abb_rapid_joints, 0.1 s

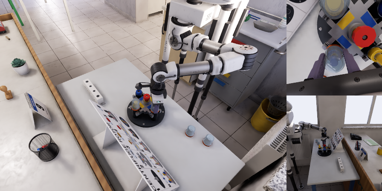R joints -85 102 89 128 80 83 0, 595 130 111, 1 0 -100, -68 -74 -1, 42. Torso joints 613. Base. Camera 1035 432 774, -51 -44 -74, -68 74 2
MoveAbsJ [-84.5,102.0,89.2,127.7,80.3,83.3,-0.3], vmax, fine, tool0;
g_MoveTo 41.7;
Set_torso [612.7];
Set_base [0.0,0.0,0.0];

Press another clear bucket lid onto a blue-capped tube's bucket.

MoveAbsJ [-84.3,101.3,90.7,127.8,81.4,82.8,0.0], vmax, fine, tool0;
g_MoveTo 31.3;
Set_torso [611.5];
Set_base [0.3,0.0,0.0];
